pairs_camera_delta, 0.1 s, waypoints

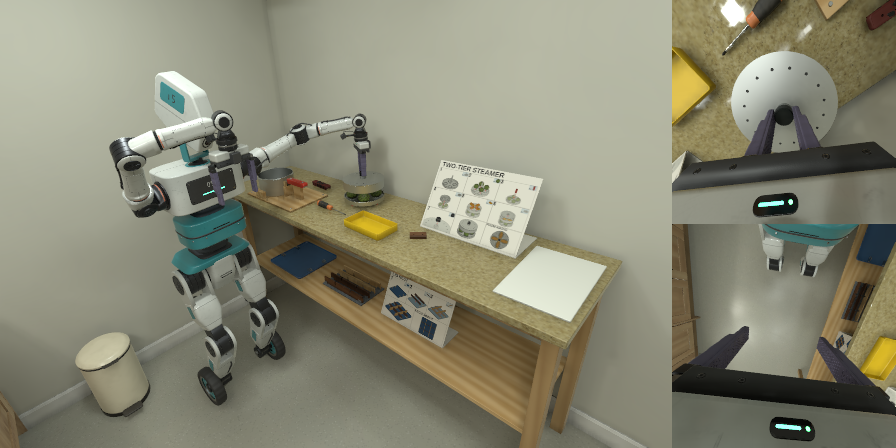R -344 -104 1337, 9 89 45, 69 -38 62, 128. L 136 -261 1918, 9 89 45, -21 -42 88, 33. Base. Camera 800, -9 -89 -45

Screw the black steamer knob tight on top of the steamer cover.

R: position x=-1 y=+0 z=-1 | L: position x=+1 y=+0 z=+0 rotation rx=+1.4 ry=+14.5 rz=+6.9 grip=-32 | base forward=+0 left=+0 turn_left=+0.0
